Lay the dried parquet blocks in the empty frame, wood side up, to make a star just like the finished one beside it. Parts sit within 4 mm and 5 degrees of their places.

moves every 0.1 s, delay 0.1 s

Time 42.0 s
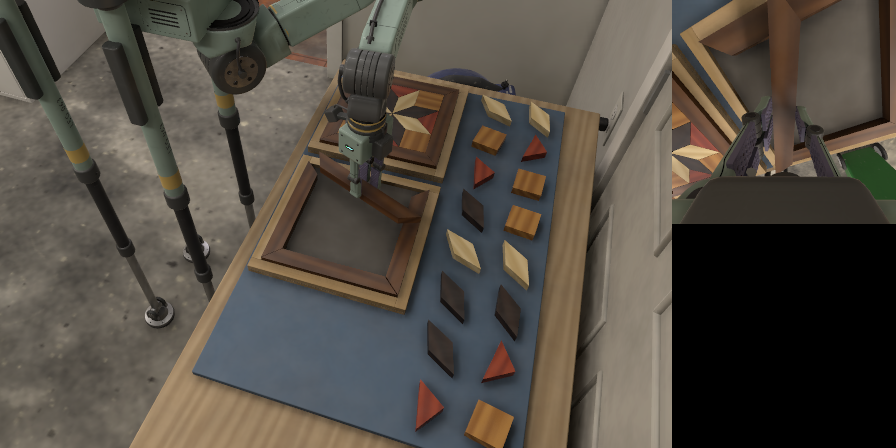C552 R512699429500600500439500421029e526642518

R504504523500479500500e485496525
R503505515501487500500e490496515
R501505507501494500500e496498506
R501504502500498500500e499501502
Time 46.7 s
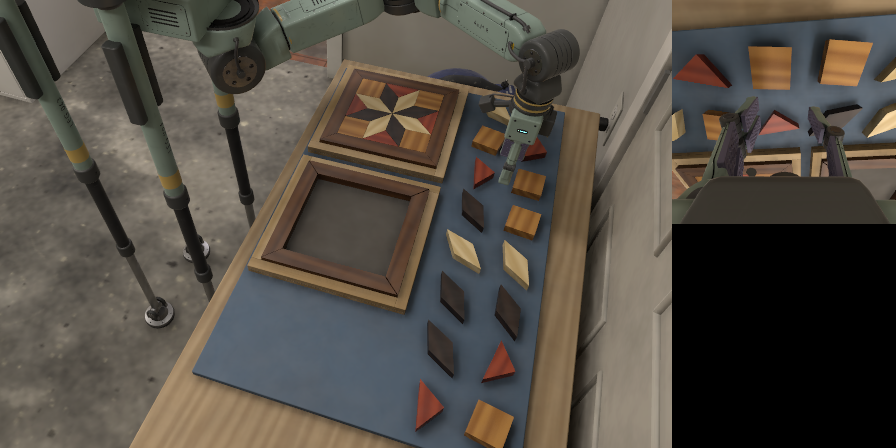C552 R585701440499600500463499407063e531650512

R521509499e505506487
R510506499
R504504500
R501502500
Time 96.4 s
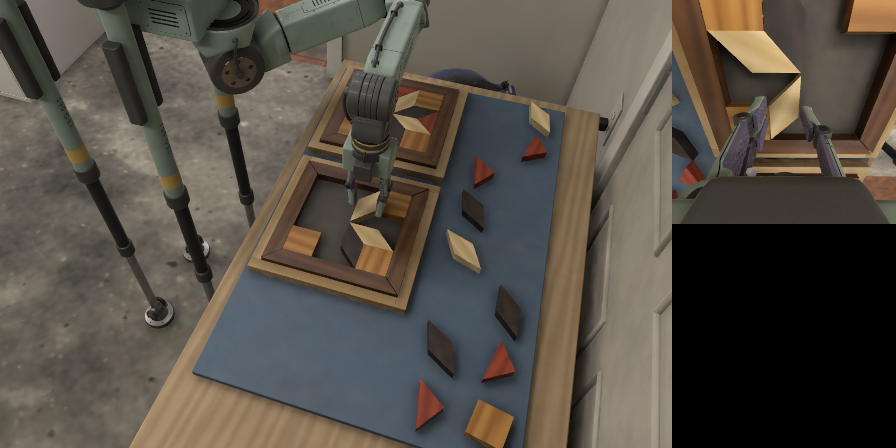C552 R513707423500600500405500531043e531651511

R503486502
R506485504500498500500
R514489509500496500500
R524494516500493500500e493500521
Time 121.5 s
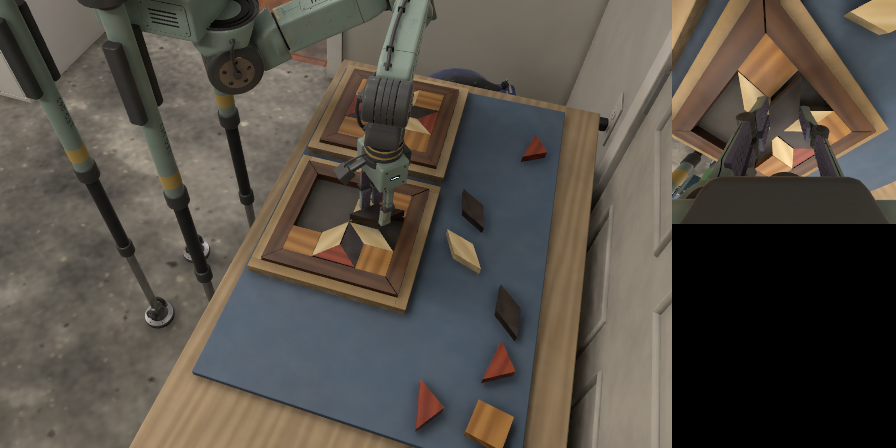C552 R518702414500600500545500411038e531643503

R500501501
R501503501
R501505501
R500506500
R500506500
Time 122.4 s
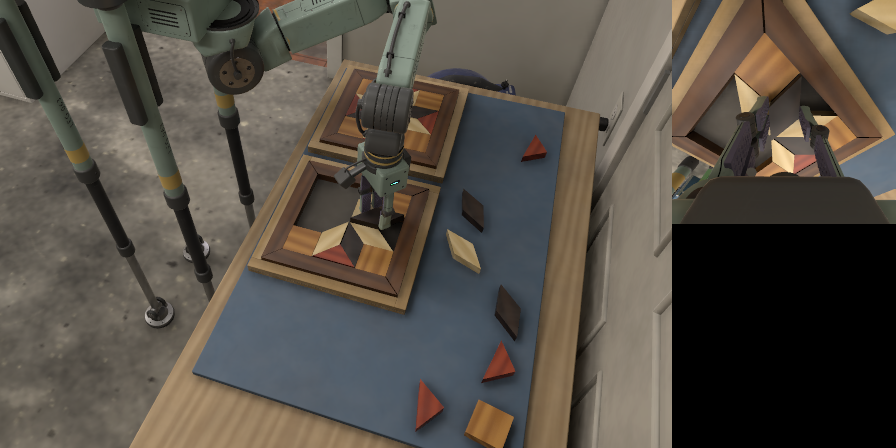C552 R518705414500600500545500411038e531644504

R499503500
R500502500500500500510
R500501500500500500505
hold
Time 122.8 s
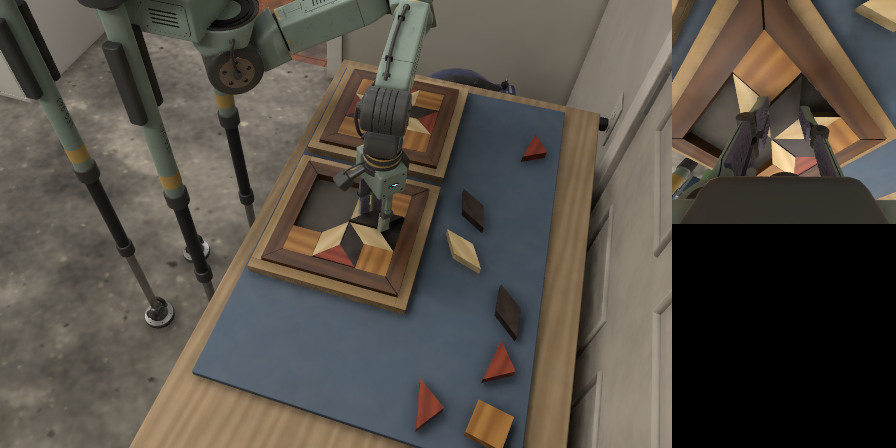C552 R518707414500600500545500411038e531645504

hold
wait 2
R500495500
R501490501500500500503
R503485502
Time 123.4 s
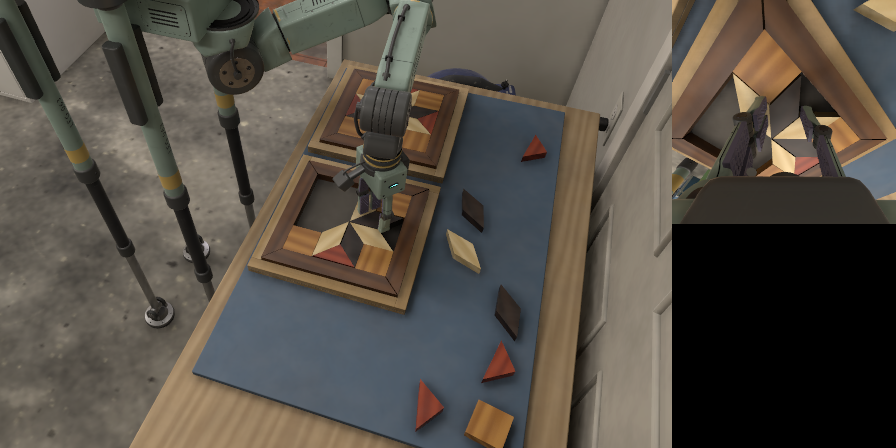C552 R517706414500600500545500411043e531645504

R506484503500499500500
R514489508500497500500
R524495514500495500500e495498516
R537498520500493500500e494501522
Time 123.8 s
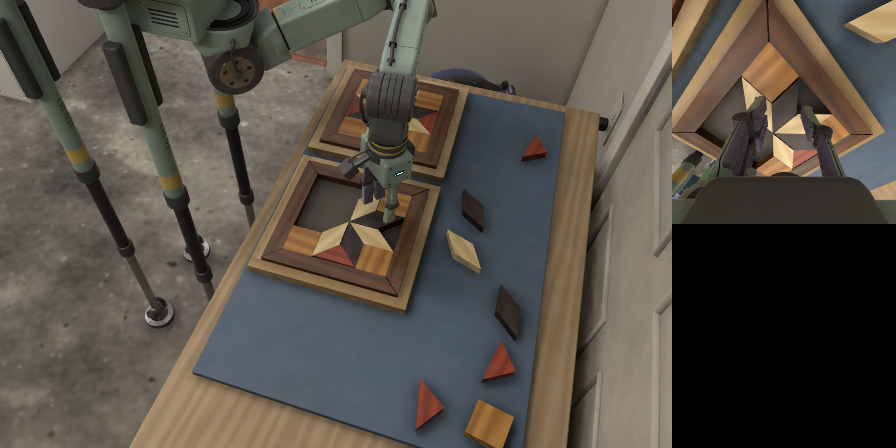C552 R520700416500600500547500412046e530643506

R547499525500492500500e494504525
R552501529500491500500e494507524
R554501531500490499500e493505522
R556501531500489499500e494505518
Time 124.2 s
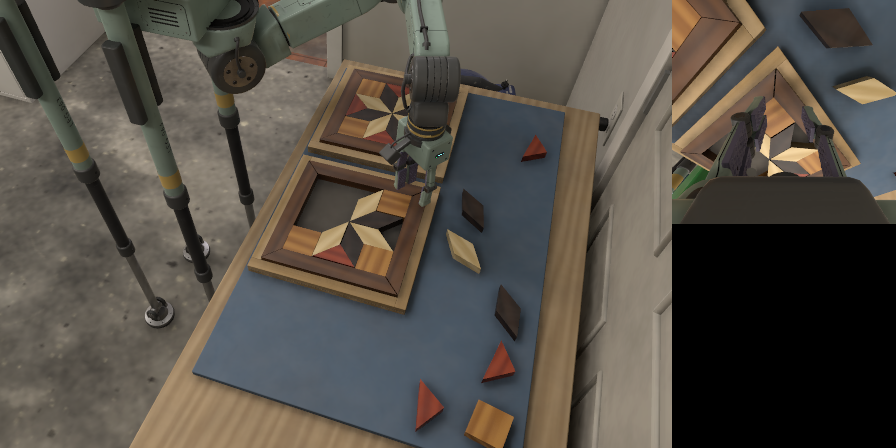C552 R538700426499600500556500417046e528645516

R555500530500490499500e496505513
R556500531501490500500e498505508
R555500531501490500500e499504505
R556500530500490499500e501504501
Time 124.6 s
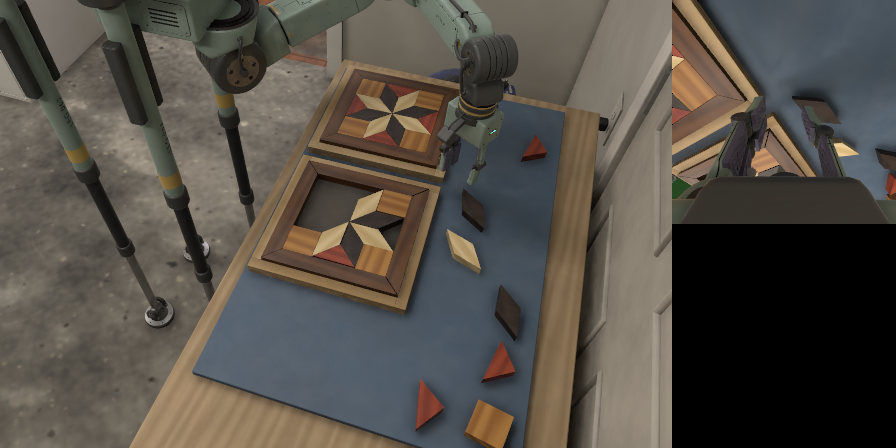C552 R561700439499600500568500427046e526647522

R555500529500490499500e502504498
R556501530500490499500e504506494
R552503528501490499500e506505489
R548505526501491499500e507507487
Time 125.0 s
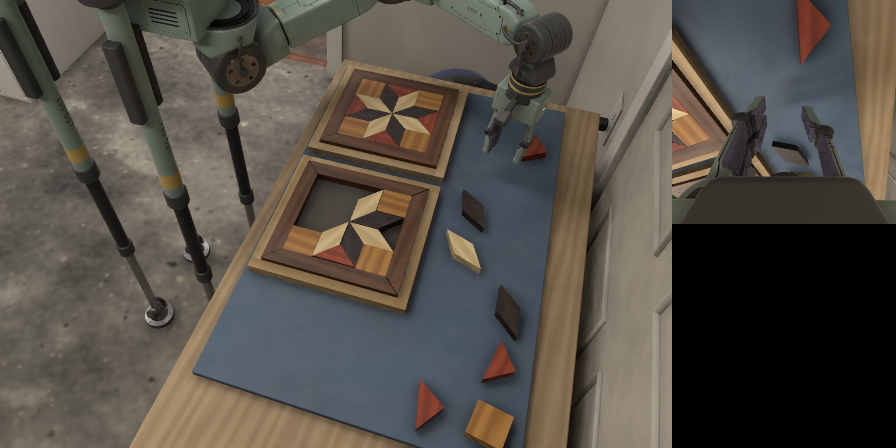C552 R585700452499600499578501437046e527649521

R542507522500493499500e507506486
R530509516500495499500
R520508509501496498500
R509506503
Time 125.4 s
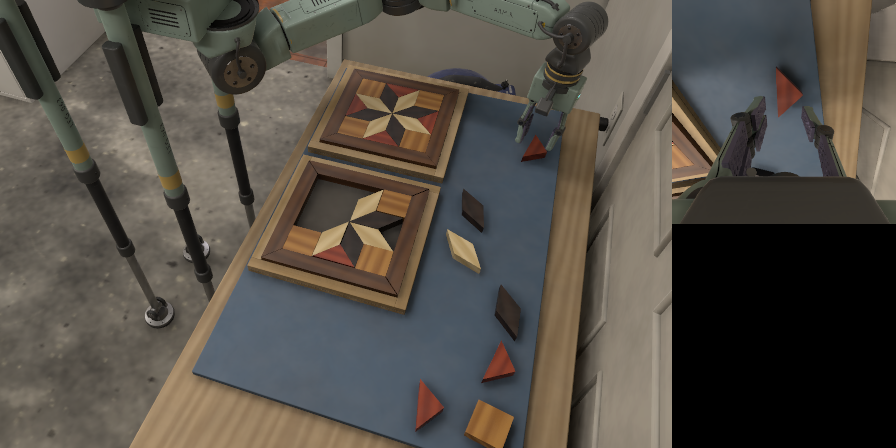C552 R602703462499600499584501446046e530652515

R503504500
hold
hold
hold
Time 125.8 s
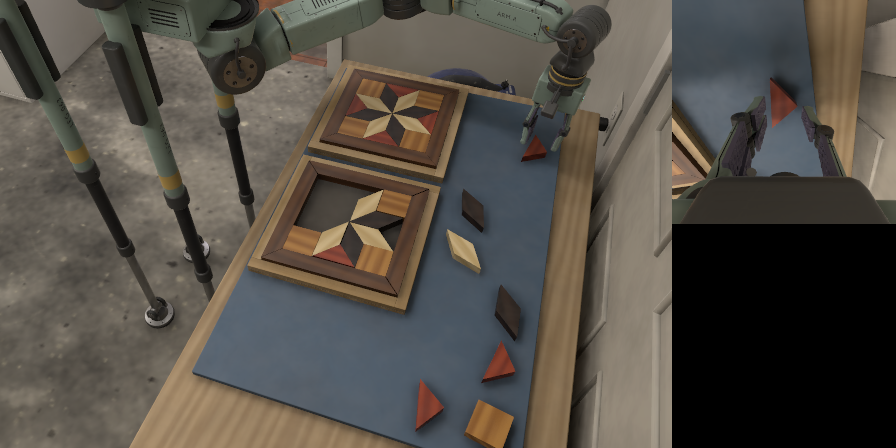C552 R604705463500600500585500448046e530653514

R501504500
R501508500
R501511500
R500510500
R500508500
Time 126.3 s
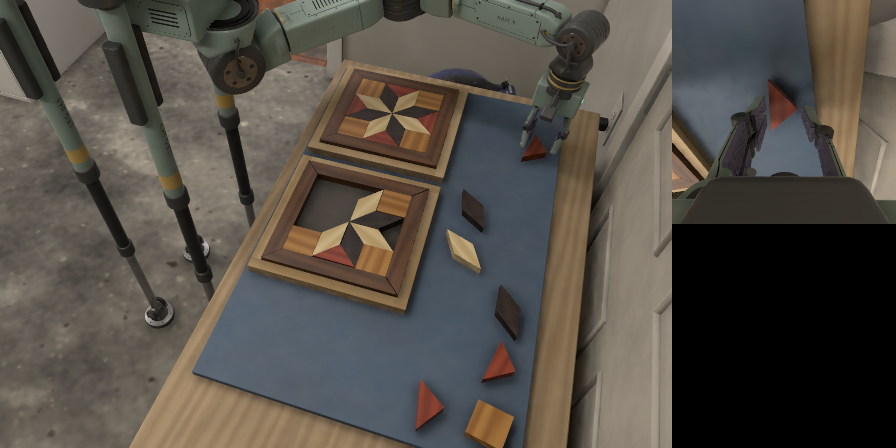C552 R604708463500600500585500448046e531655515

R500505500
R500503500
hold
hold
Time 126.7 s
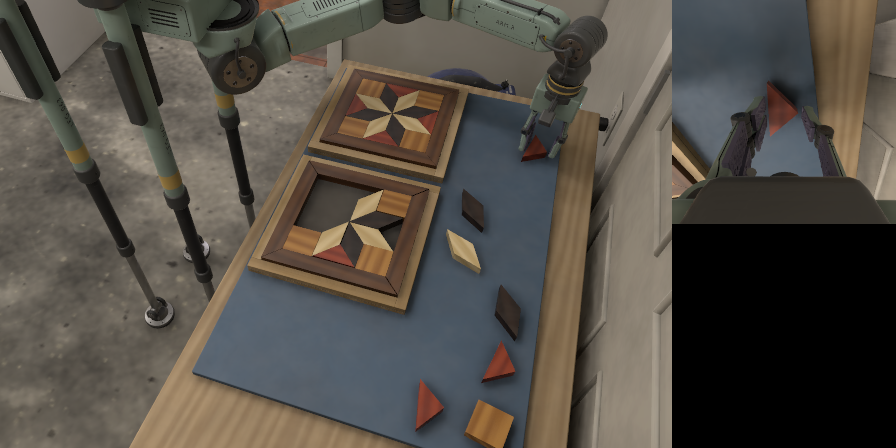C552 R604710463500600500585500448046e531656515

R500500500500500500488
hold
hold
hold
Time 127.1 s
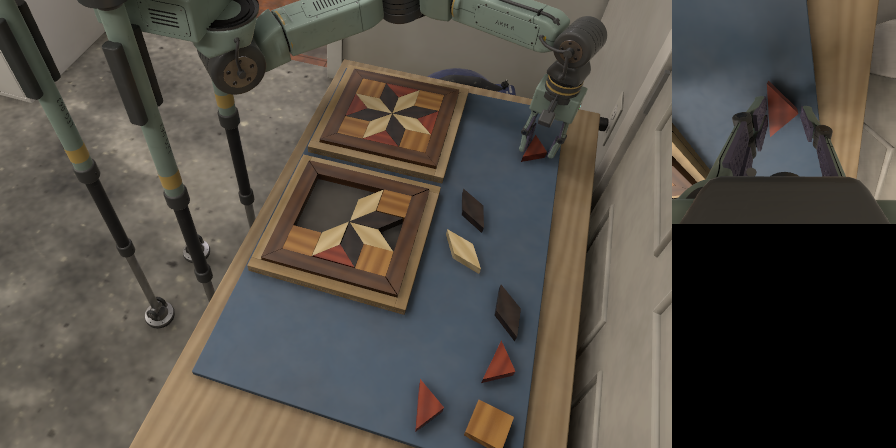C552 R604710463500600500585500448040e531656515

hold
hold
R500493500
R500486500
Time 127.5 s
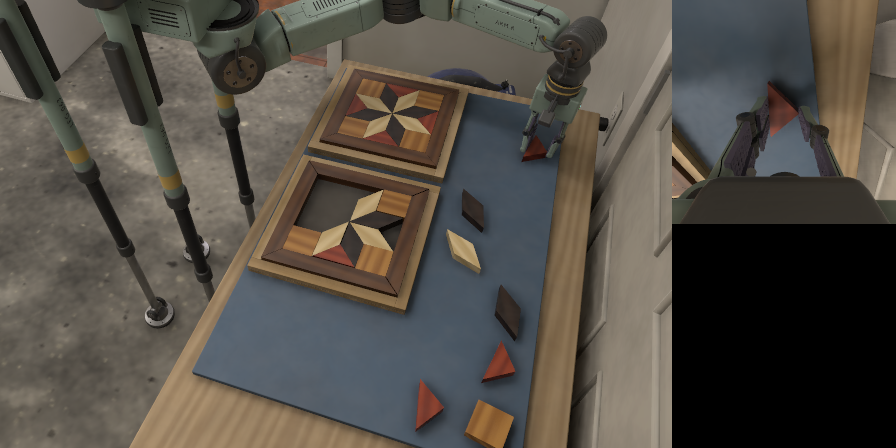C552 R604710463500600500585500448038e531656515

R500479499
R499476499500501500500
R495479497500505500500e498486498
R490485494500510501500
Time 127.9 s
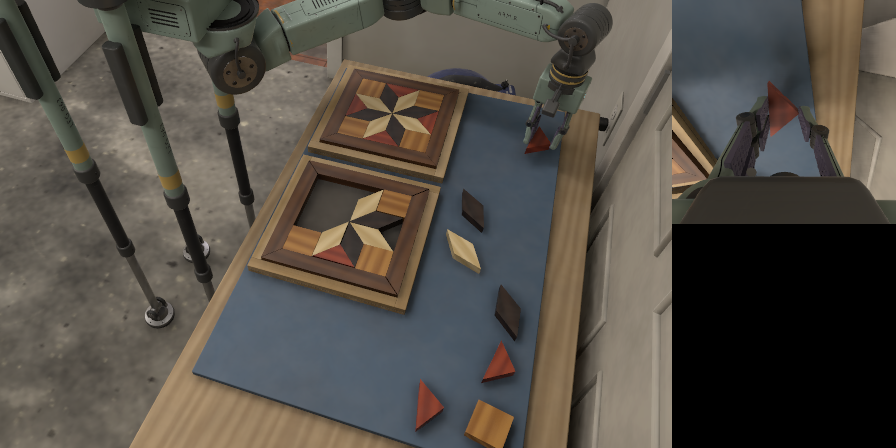C552 R604703463500600500585500447038e531653514

R483493489500517501500
R476497483500525500500
R469500479500532500500
R466500477500535501500e496500509
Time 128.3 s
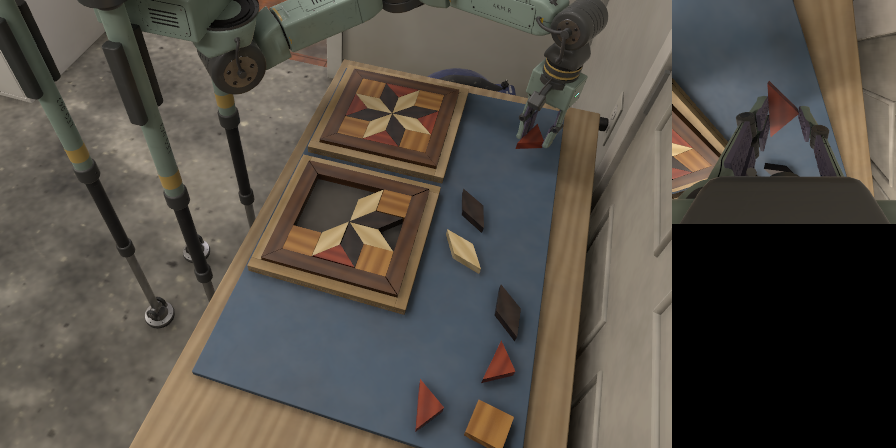C552 R597699458501600500570500429038e529650516

R464500476499537501500e497499507
R462500474500538501500e498500504
R463500475500537501500e500502501
R464500475500538501500e501503499
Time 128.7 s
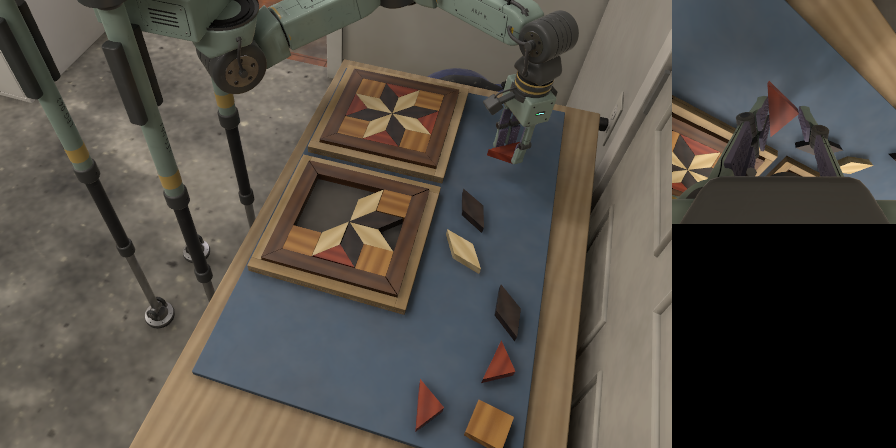C552 R583699448501600500524500403038e528650519

R464500476500538501500e502504498
R463500475500538501500e503504495
R463500474500537501500e504504493
R463500475500537501500e505505490
